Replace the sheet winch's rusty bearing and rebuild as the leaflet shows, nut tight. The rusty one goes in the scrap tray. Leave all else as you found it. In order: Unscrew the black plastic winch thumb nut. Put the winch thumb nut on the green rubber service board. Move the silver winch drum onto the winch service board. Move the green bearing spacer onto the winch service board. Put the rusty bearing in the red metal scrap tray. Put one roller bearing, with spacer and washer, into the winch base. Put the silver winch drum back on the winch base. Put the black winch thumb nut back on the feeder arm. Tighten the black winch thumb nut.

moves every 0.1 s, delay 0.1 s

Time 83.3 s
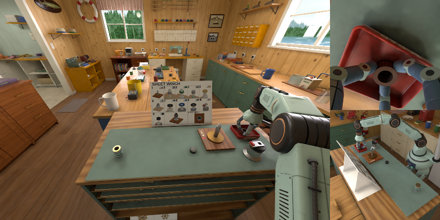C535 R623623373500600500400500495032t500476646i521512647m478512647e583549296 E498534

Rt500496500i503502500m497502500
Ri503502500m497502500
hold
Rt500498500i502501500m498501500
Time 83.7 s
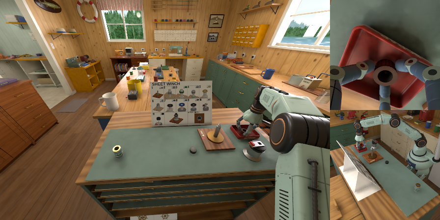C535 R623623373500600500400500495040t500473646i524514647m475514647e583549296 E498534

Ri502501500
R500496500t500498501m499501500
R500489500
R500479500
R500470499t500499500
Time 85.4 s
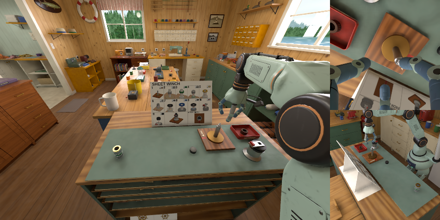C535 R573585362501600500400501495051t500466647i529517647m470517647e560525276 E498534

R446501489
R447503489
R446506489
R447508489
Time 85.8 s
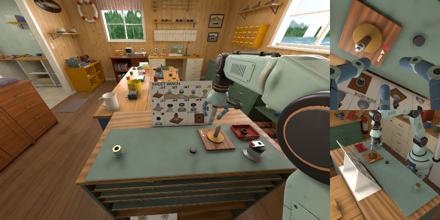C535 R553586358501600500400501495051t500466647i529517647m470517647e553521270 E498534

R447509489
R447510489
R447510489
R447510489
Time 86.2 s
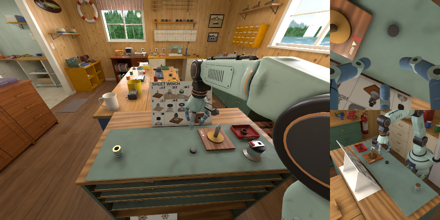C535 R530590353501600500400501495051t500466647i529517647m470517647e548520267 E498534

R447510488500499502500
R447510489
R448510489
R446510489
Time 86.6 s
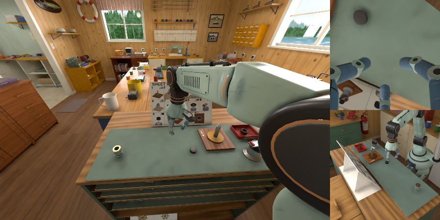C535 R507594347500600500400501494051t500466647i529517647m470517647e542521268 E498534

R447509489
R448510489
R448510490
R447510489
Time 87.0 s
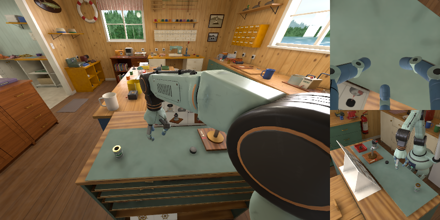C535 R484599342501600501400501494051t500466647i529517647m470517647e534524271 E498534

R447510489
R448510489
R448510489
R449509490
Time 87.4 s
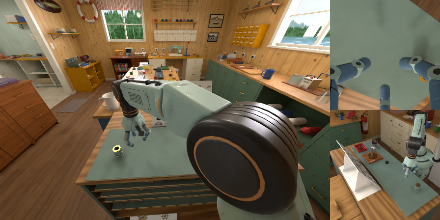C535 R461603337501600500400501494051t500466647i529517647m470517647e522531275 E498534

R455508491
R463507492
R473505494
R483504496
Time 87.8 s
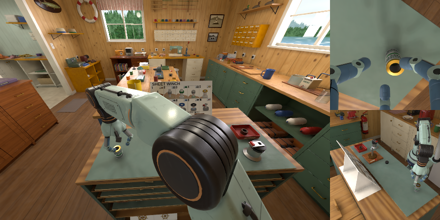C535 R445606334501600501400501494051t500466647i529517647m470517647e511538277 E498534

R490502498
hold
hold
hold
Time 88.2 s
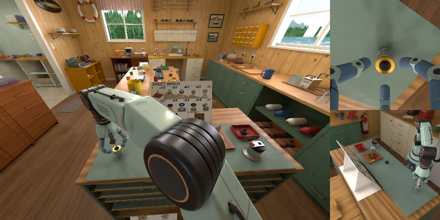C535 R442606333500600501400500494051t500466647i529517647m470517647e509539277 E498534

R500508500
R500517500
R500526500499499500500
R499531500
